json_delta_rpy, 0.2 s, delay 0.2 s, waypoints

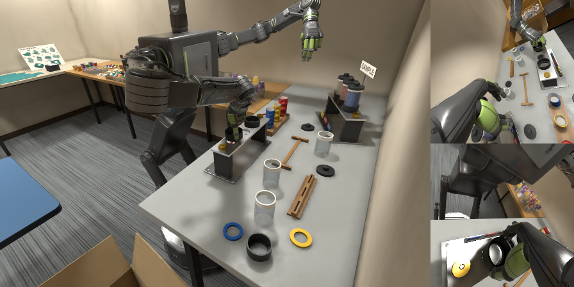R 293 -54 165, 5 4 -100, -69 72 0, 61, tips 16 5 125, 24 81 125, 6 80 125, -10 43 56, -22 42 51. L 401 372 367, 1 -1 -100, -47 88 -1, 46, tips 15 -16 124, 24 -77 126, 6 -77 125, -10 -41 66, -22 -39 60. Base. Camera 683 -686 573, -52 67 -53, 81 58 -6

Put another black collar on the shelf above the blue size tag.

{"right": {"position": {"x": -1.3, "y": 1.6, "z": -5.3}, "rotation": {"roll": 2.1, "pitch": -2.4, "yaw": 0.0}, "grip": 0.48, "thumb": {"thumb_x": 1.3, "thumb_y": 23.6, "thumb_z": -1.4}, "index": {"index_x": -0.6, "index_y": -12.0, "index_z": -0.9}, "middle": {"middle_x": -0.1, "middle_y": -10.8, "middle_z": -2.2}, "ring": {"ring_x": -0.1, "ring_y": -0.2, "ring_z": 0.0}, "little": {"little_x": 0.7, "little_y": -1.2, "little_z": 1.3}}, "left": {"position": {"x": 0.0, "y": 0.1, "z": 0.0}, "rotation": {"roll": 0.2, "pitch": 0.2, "yaw": -0.3}, "thumb": {"thumb_x": 0.1, "thumb_y": 0.3, "thumb_z": 0.0}, "index": {"index_x": 0.0, "index_y": -0.1, "index_z": 0.0}, "middle": {"middle_x": 0.0, "middle_y": -0.1, "middle_z": 0.0}, "ring": {"ring_x": 0.0, "ring_y": -0.1, "ring_z": 0.1}, "little": {"little_x": 0.5, "little_y": -0.5, "little_z": -0.4}}, "base": {"forward": -0.4, "left": 0.1, "turn_left": 0.0}}
